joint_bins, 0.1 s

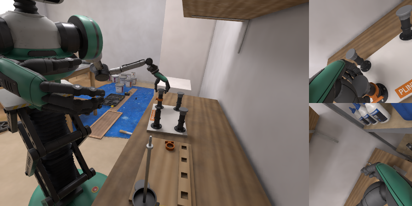R joints 17 16 -4 134 51 -71 94, 459 -52 410, 17 99 -3, 91 -17 -39, 96, tips 15 -12 123, 21 106 124, 4 106 125, -13 107 122, -28 104 102. L joints -31 27 64 112 51 -74 -9, 226 627 147, 0 -1 -100, -87 -50 0, 48, tips 15 -15 124, 21 -78 126, 3 -78 125, -12 -79 122, -27 -80 109. Torso joints 316. Base. Camera 748 -215 503, -51 75 -42, 80 59 9

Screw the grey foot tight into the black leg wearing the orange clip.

128 128 128 128 128 128 128 255 128 128 128 128 128 128 128 128 128 128 128 128 128 128 128 136 123 120 136 96 118 167 127 128 128 128 128 128 128 128 128 128 128 128 128 128 128 128 128 128 128 128
